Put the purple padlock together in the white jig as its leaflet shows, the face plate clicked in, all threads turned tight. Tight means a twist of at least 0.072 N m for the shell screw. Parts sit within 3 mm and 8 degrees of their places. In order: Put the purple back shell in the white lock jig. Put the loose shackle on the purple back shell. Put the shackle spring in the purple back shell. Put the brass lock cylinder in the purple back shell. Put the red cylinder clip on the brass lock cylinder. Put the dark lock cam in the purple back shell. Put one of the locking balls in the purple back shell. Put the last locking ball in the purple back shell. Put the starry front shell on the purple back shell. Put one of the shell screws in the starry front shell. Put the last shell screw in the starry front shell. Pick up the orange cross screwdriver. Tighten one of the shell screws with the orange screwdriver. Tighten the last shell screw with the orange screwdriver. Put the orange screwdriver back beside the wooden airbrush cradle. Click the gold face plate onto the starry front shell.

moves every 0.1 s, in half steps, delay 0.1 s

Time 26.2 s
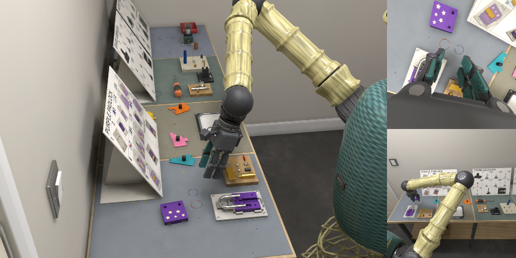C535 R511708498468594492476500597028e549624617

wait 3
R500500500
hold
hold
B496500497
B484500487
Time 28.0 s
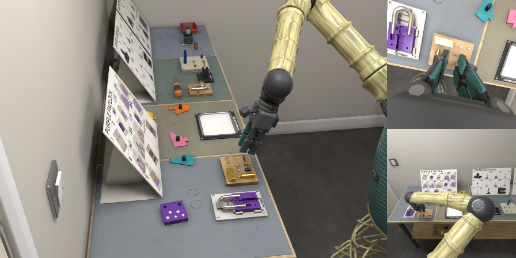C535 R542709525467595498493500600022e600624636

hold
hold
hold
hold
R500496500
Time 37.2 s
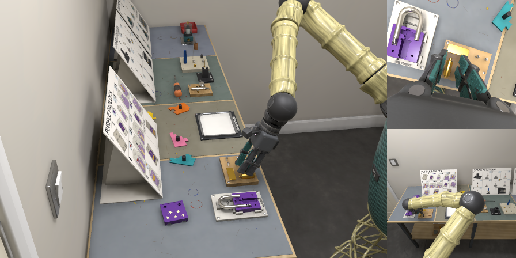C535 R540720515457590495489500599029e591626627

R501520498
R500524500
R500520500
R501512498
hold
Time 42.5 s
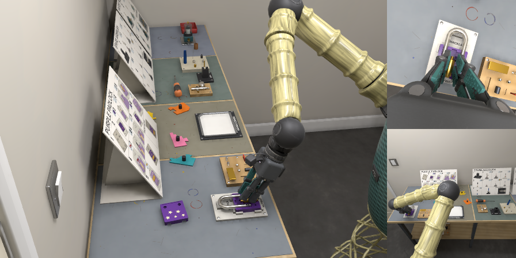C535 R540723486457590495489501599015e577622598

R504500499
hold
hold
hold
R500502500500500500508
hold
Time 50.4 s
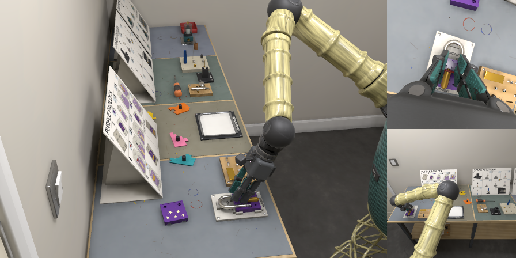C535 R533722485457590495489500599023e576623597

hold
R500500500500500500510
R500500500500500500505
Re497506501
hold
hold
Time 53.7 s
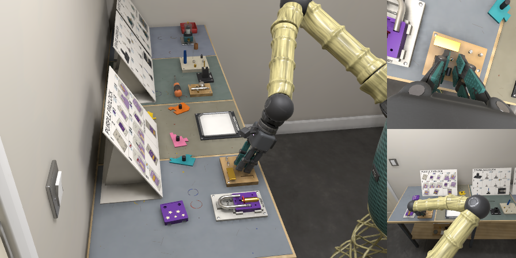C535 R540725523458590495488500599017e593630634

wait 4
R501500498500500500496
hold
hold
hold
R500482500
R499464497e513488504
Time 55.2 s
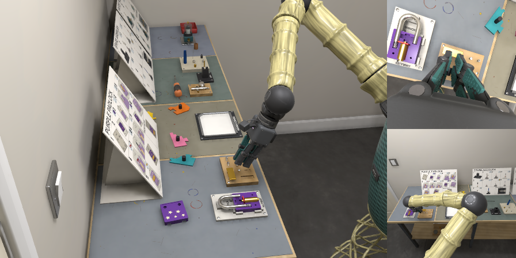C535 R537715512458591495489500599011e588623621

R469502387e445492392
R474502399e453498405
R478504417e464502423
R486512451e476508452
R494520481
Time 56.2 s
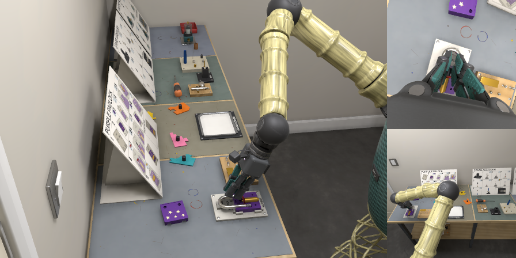C535 R529719485458590495488500599011e576623597

R500516500
R501522498
R502520501
R502512501
hold
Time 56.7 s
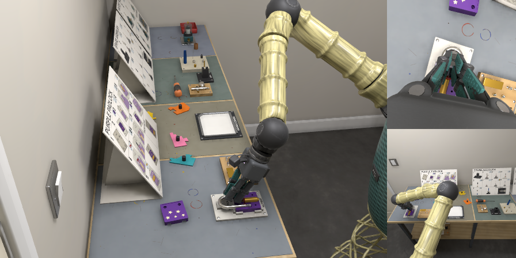C535 R529723485458590495489500599011e574625596

hold
R501500498500502500510
R501500498500502500506
R500500500500500500500
hold
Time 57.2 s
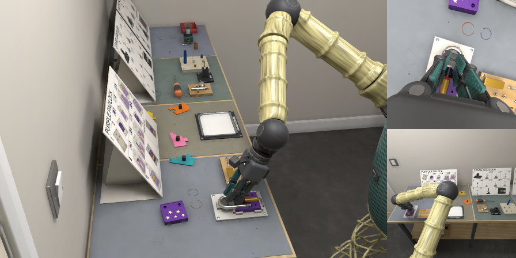C535 R529723485458590495489500599016e574624596

hold
hold
R501484498e503500505
R501468503
R501462521
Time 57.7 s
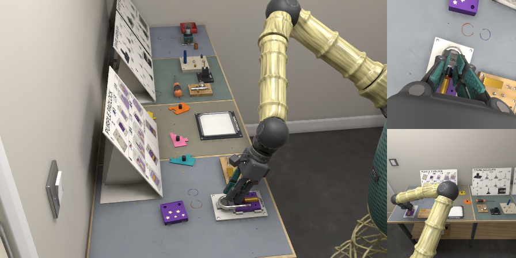C535 R529721485458590495489500599017e575625596

R504466546500500500504
R507478576499500502500e535498579
R507492601e541510600
R510500613e550514606
R511500609e553516603
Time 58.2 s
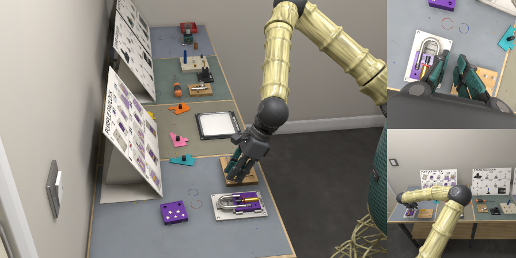C535 R531715507457590495489501599021e586624619

R510506592502500501500e546518584
R507514570502500501500e535518562
R502524539
R500528513
R500520500
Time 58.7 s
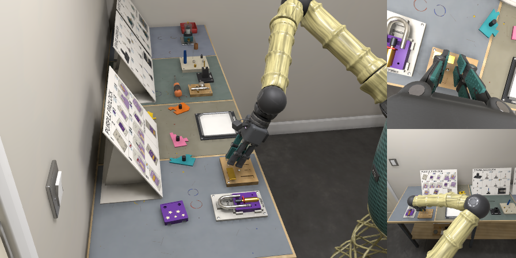C535 R533720523456590495489500599021e594628633

hold
hold
hold
R501510498500500500494
R501520498
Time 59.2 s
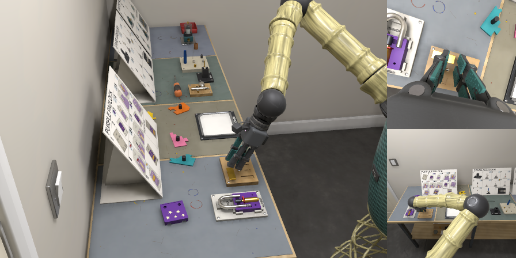C535 R533721522456590495489500599020e593629632

R500524500
R500522500
R503514499
Re495508503
hold
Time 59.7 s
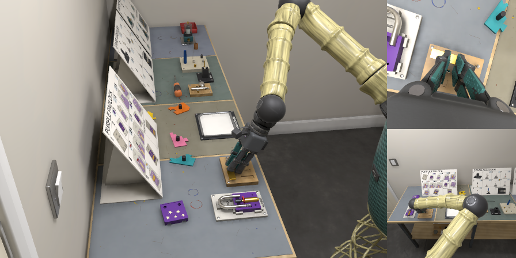C535 R533725522456590495489500599015e591630632

hold
hold
R500504500500498500493
hold
R500502500500500500500
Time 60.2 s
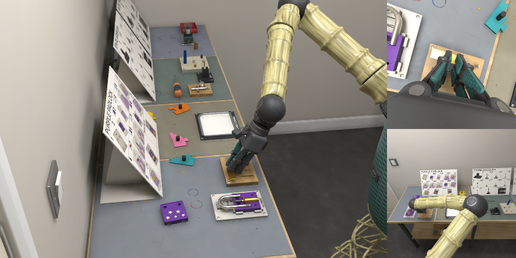C535 R533725522456590495488500599009e591631632

R500502500500500500496
hold
hold
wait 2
R500484500
R499466497
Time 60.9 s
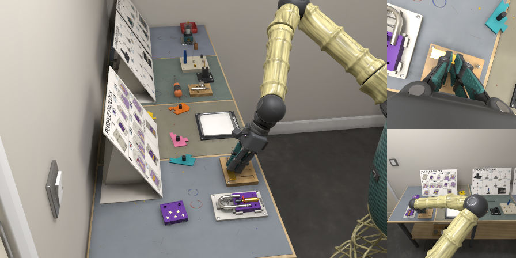C535 R533725522456590494488500599009e591631632

R499452483
R498450461e495474469
R494468429e472476438
R490488400e450480408
R490498383e443484391
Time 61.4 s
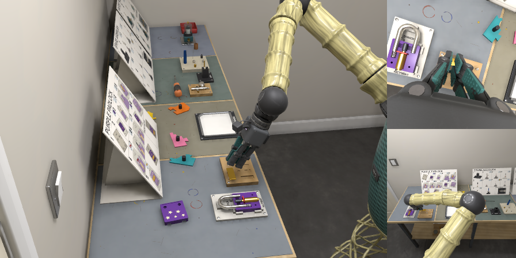C535 R532715514456590495488500599009e590625625

R492500382e450488389
R492500394e459492400
R493502412497500501500e468498418
R495512444e477504448
R499520477e487508477
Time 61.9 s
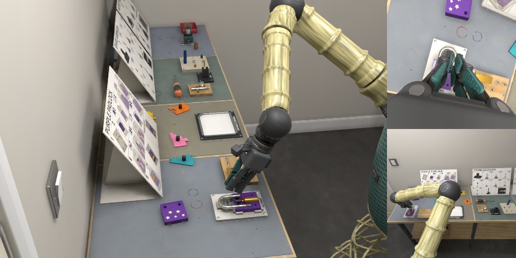C535 R529715485456590495489500599009e577621598

R501514496e493506496
hold
hold
hold
R499506502
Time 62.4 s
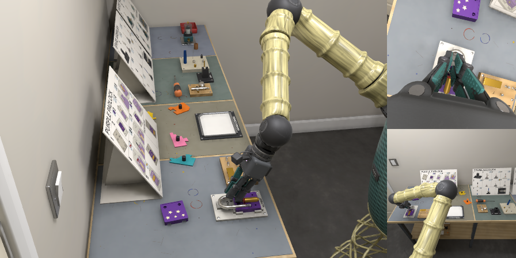C535 R529718482456590494488501599009e575623595

R500514500
R501518498
R501516498
R500510500
hold
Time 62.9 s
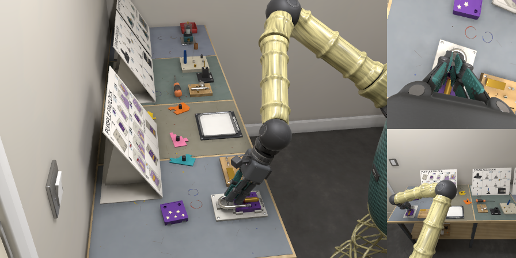C535 R529722482456590494488500599009e574624593

hold
hold
R500500500500500500510
R500500500500500500506
hold
hold
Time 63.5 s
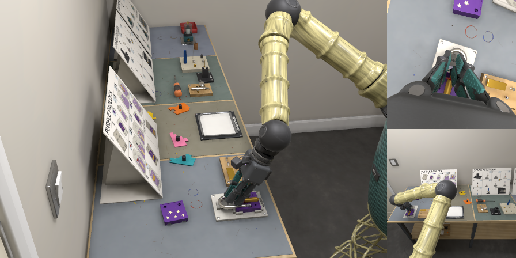C535 R529722482456590494488501599015e574624594

hold
hold
R500484500
R499470502e510492509
R502466520e515492524
R503474543500500500506e522492543
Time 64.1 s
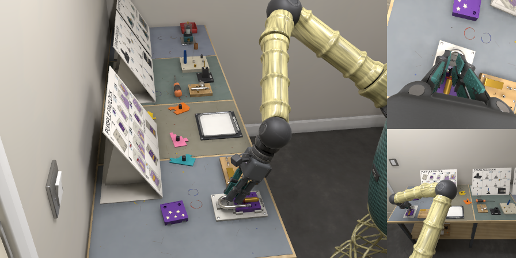C535 R529718483456590494488500599015e576622596

R504484573500500500500e530498571
R505494596e537508592
R504500611e546512603
R505500615e552516605
R506498611e555520602
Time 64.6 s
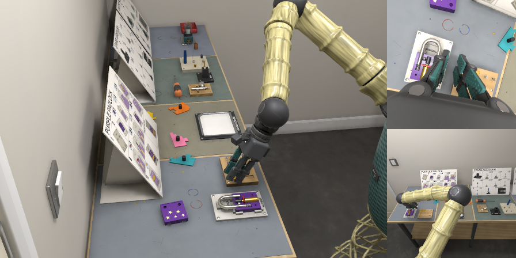C535 R530715506456589494488501599021e588624621

R505500607e557522596
R504508585e545522574
R504514560e530520550
R501522530e510516522
R499526508e495512503
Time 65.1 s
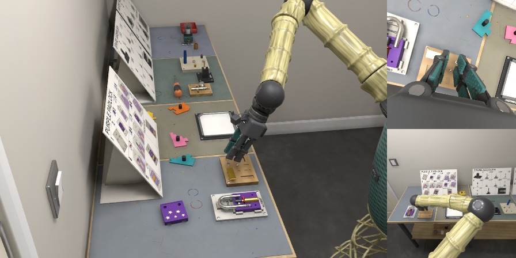C535 R532717529456590494488501599021e598629639

R500520500
hold
hold
hold
R501510498500500500495
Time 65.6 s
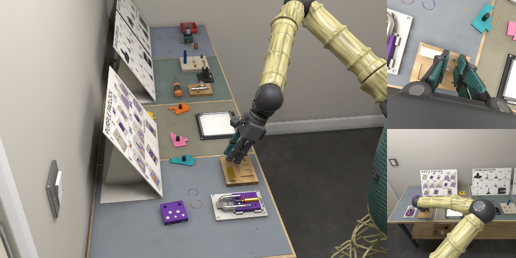C535 R532720530456590494488500599021e598631639

R501520498
R501524498
R501522498
R501514498
hold
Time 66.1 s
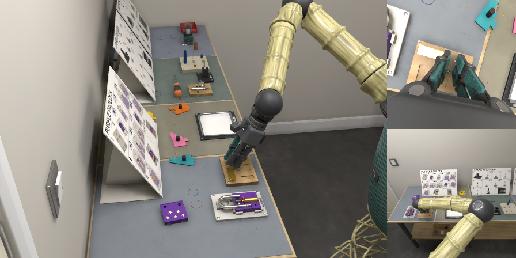C535 R532725530456590494488501599016e596632638

hold
R500502500500500500491
hold
hold
hold
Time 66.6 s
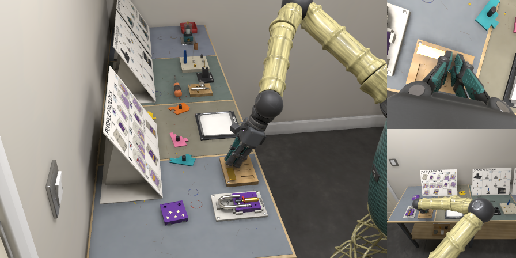C535 R532726530456590495488500599009e596632638

hold
R500502500500500500497
R500502500500500500497
R500502500500500500497
R500502500500500500497
R498498499
R498482499e503498503
R499464496e510490503
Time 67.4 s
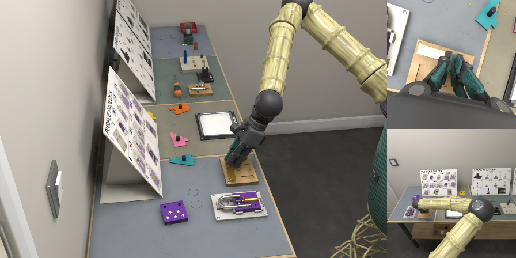C535 R532724530456590495488500599009e596632638

R500452481e506478487
R498452460e493470464
R493470424e467468434
R490488396e445474404
R490500381e437480389
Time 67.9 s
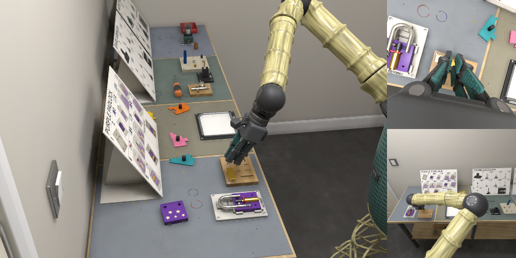C535 R531715514456590495488500599009e590625625

R493500380e442482387
R495500391e452488396
R494502408e463494414
R496512442e476502446
R499520477e485510476
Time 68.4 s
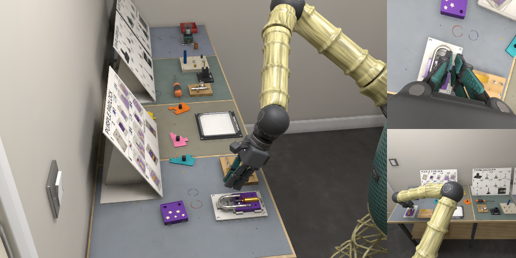C535 R529715489456590495489500599009e579622603

R499514496
hold
hold
hold
R499508502500502500500
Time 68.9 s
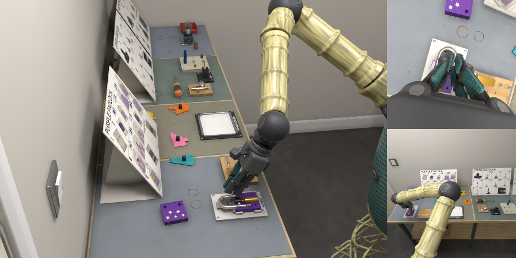C535 R529718487456590495488500599009e577623600

R500514500
R503518499
R503516499
hold
R500502500
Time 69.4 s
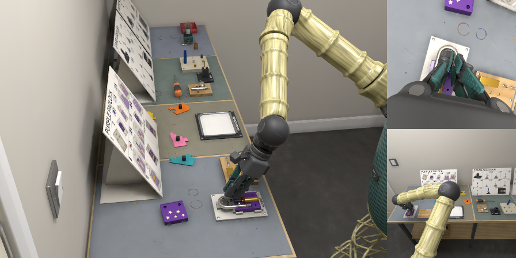C535 R529722487456590495489500599009e576624599

hold
hold
R501500498500500500506
hold
hold
hold
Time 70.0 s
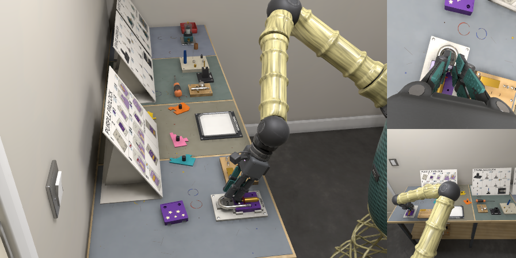C535 R529722487456590495489500599015e576624598

hold
hold
R500484500
R498470499500498500500e508494509
R492466498503490499500
R482476496506482496500
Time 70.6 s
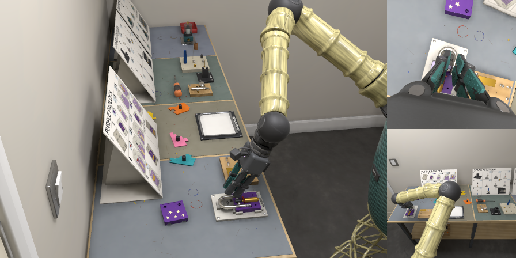C535 R528717487457590494486499599015e577623600

R467488491508468494500
R456498488511452491540e480536508
R445502487516440490540e471550505
R437506486516434488540e467554498
R436504483516432488540e464554486
